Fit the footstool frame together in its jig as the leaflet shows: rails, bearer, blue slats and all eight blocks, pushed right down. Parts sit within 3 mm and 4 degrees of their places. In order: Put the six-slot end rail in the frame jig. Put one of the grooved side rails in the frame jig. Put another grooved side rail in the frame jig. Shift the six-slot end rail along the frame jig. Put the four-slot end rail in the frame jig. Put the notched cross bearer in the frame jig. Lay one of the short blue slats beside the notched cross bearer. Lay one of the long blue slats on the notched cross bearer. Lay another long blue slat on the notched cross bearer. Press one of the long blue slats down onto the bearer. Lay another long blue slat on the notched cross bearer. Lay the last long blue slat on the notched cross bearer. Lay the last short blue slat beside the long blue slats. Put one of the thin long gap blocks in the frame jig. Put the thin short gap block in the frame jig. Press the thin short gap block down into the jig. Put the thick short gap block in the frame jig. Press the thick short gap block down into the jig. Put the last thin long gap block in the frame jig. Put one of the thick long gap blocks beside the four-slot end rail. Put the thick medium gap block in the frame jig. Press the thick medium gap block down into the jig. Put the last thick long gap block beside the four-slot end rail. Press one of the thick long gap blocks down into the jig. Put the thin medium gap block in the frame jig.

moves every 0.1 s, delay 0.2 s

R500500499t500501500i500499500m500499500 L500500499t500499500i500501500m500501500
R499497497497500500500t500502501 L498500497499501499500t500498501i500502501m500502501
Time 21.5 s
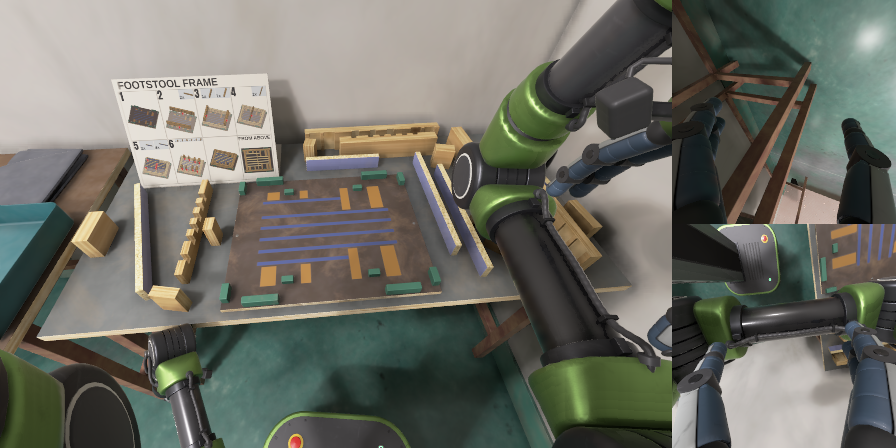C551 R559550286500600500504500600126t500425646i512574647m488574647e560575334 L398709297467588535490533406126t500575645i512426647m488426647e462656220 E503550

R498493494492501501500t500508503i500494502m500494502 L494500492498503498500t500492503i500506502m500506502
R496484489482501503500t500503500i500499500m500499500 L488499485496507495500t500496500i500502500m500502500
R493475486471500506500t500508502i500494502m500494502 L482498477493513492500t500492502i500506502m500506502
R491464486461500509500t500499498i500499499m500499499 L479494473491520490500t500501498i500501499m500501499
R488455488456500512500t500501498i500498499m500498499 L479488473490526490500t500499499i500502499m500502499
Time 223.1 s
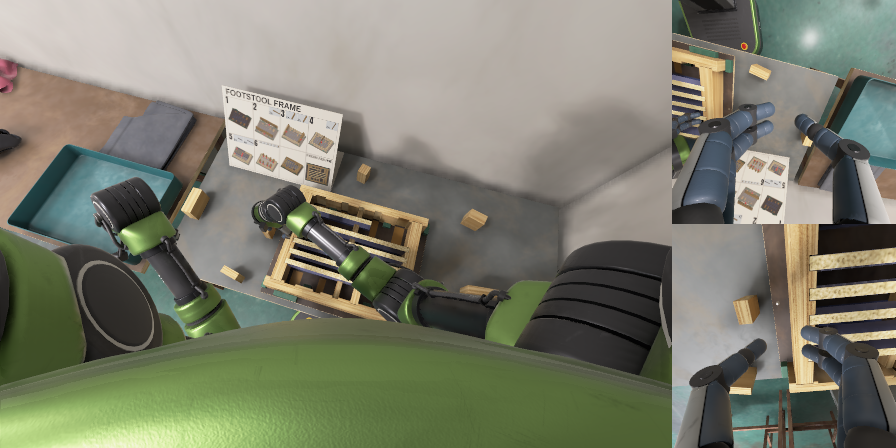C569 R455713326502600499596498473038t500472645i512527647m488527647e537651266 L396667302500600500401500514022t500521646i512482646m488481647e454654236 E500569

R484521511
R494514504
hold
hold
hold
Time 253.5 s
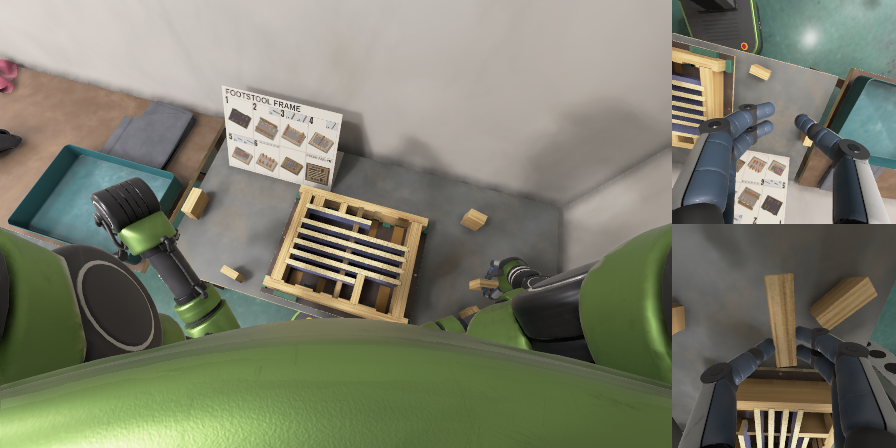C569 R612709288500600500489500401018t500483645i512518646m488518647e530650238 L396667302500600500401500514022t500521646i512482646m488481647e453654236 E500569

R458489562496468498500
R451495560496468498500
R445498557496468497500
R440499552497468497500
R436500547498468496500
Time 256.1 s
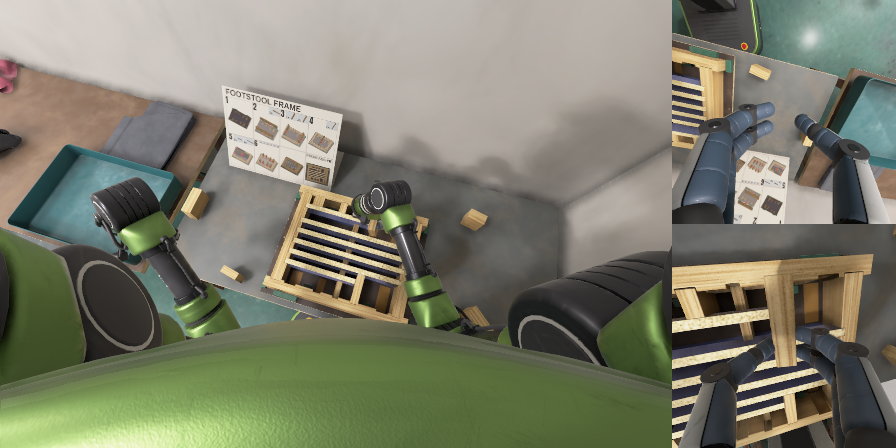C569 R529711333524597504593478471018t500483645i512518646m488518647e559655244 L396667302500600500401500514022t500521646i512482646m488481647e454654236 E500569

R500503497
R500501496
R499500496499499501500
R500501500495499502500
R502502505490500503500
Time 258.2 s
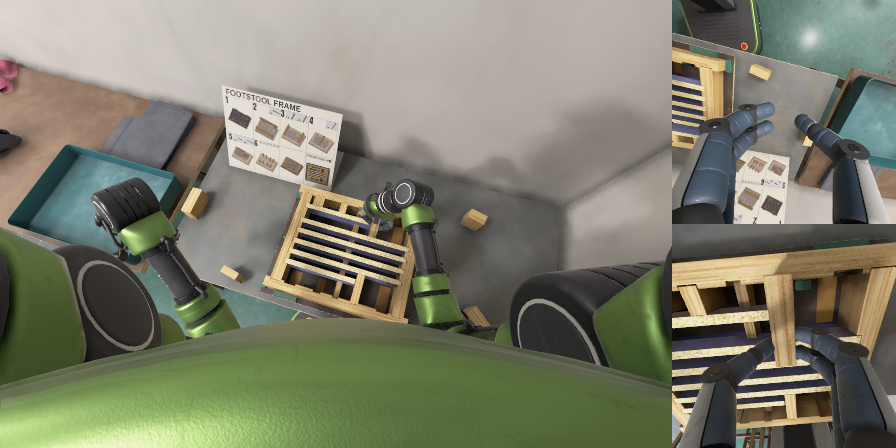C569 R532715333503600499596497473018t500483645i512518646m488517647e558655244 L396667302500600500401500514022t500521646i512482646m488481647e453654236 E500569

R502499498
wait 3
R501507499500500501500
R502514499
R502520499
R501521499500500501500
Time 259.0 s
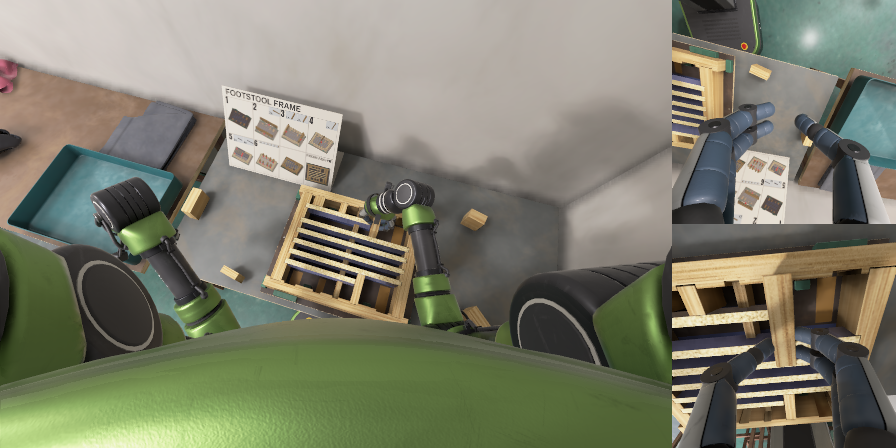C569 R533715333503600499596497474018t500483645i512518646m488518647e558655243 L396667302500600500401500514022t500521646i512482646m488481647e454654236 E500569

R501522499
R501522499
R501523498
R500522498
R500518498
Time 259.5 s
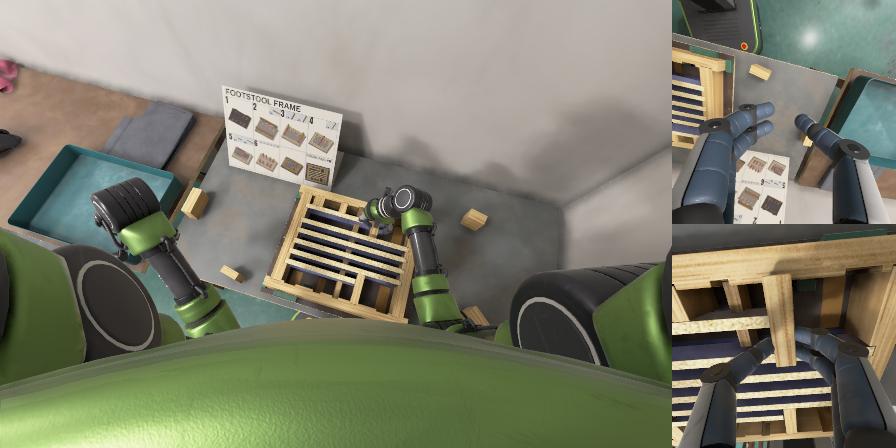C569 R533724333502600499596498474018t500483645i512518646m488518647e558655244 L396667302500600500401500514022t500521646i512482646m488481647e454654236 E500569

R501512499
R501506500
Rt500517494i500486495m500484494
R501502499t500506498i500495498m500494498
Rt500499500i500501500m500501500
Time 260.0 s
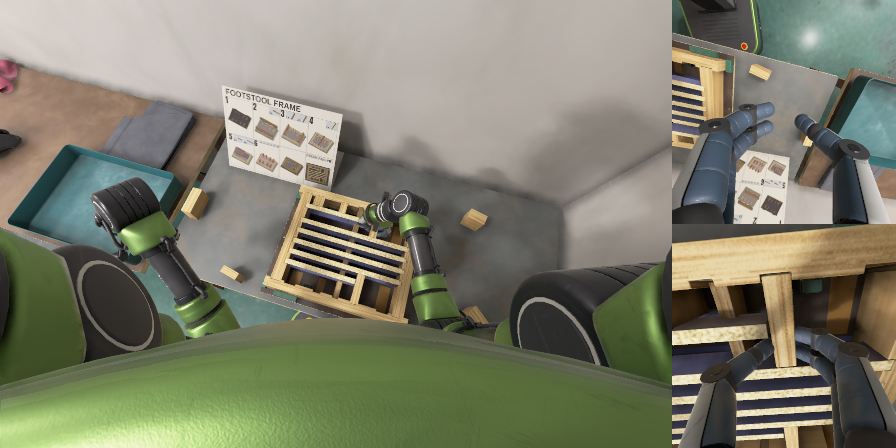C569 R533730333501600499596498474018t500483645i512517646m488517647e557655245 L396667302500600500401500514022t500521646i512482646m488481647e454654236 E500569

Rt500498500i500502500m500502500
Rt500497500i500503500m500503500
Rt500497500i500503500m500503500
hold
Rt500498500i500501500m500502500
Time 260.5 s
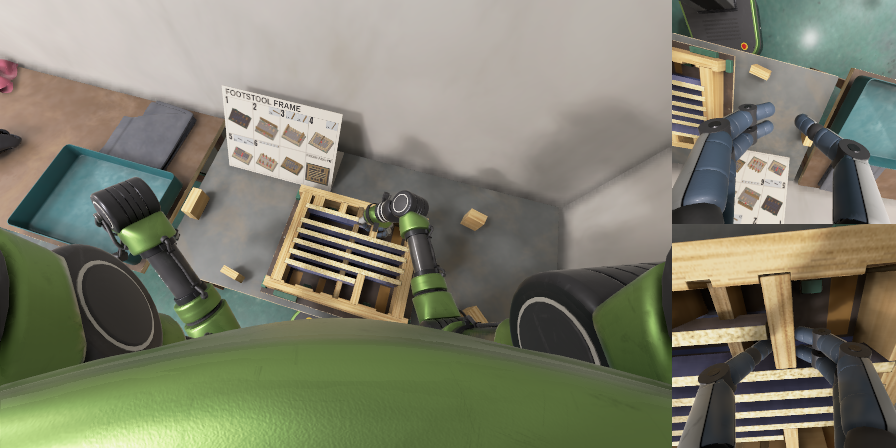C569 R533731333502600499596498474023t500479645i512520646m488520647e557655246 L396667302500600500401500514022t500521646i512482646m488481647e454654236 E500569

hold
Rt500499500i500501501
hold
hold
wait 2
R499499499
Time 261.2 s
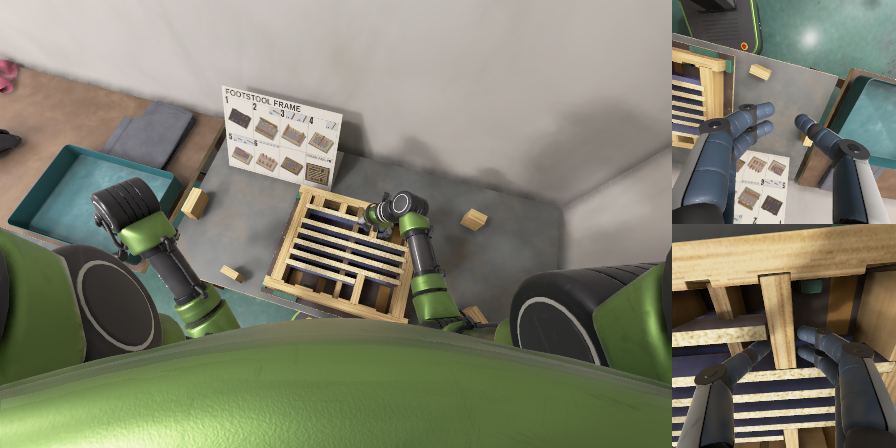C569 R533731333502600499596498474029t500476645i512523647m488523647e557655245 L396667302500600500401500514022t500521646i512482646m488481647e453654236 E500569

hold
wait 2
R500491499
R501481499t500496500i500503500m500503500
R508466501500503500500
R517456504501508500500i500503500m500503500
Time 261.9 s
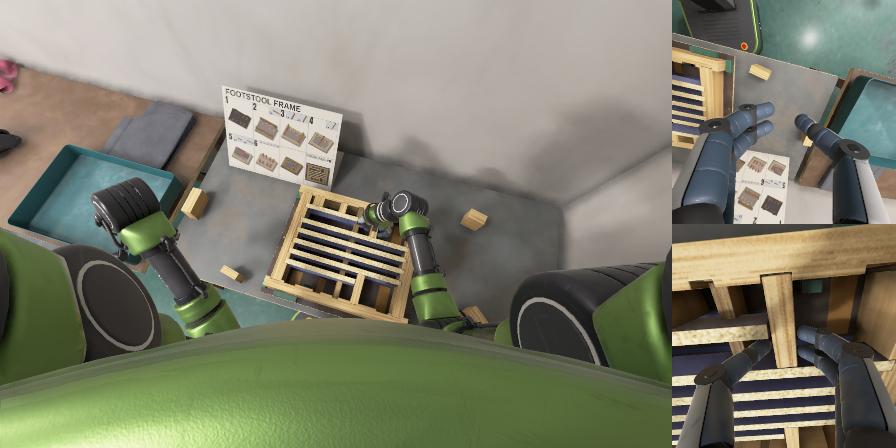C569 R533730333502600499596498473030t500476645i512523647m488523647e557655245 L396667302500600500401500514022t500521646i512482646m488481647e453654236 E500569

R536459508500517500500t500496500i500504500m500504500
R554470510500525500500m500504500
R567483510500530500500t500495500i500506500m500506500
R573491508500533500500t500497500i500503500m500503500
R576495503500534500500t500496500i500504500m500504500
